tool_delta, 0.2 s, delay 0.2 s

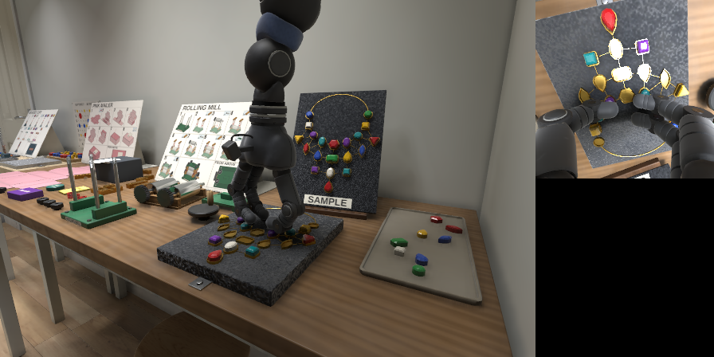R -8 192 466, -4 100 5, -66 -7 75, 19, tips 0 -21 158, 15 21 160, -15 21 160. Base. Camera 228, 0 23 97, 100 1 0

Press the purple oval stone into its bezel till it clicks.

R467473488508499519502t500498502i500499500m500500500 B500500500
